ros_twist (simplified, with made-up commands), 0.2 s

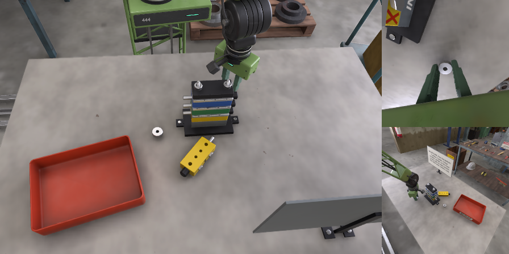R 710 135 17, 0 0 -100, -79 -62 0, 28. Base. Camera 1205 -108 638, -52 13 -85, 21 98 3

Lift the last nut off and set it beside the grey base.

twist: {linear: {x: 0.003, y: -0.001, z: -0.048}, angular: {x: 0.00, y: 0.00, z: 0.00}}
gripper: {position: 0.024}
cmd_vel: {linear: {x: 0.000, y: 0.000}, angular: {z: 0.00}}
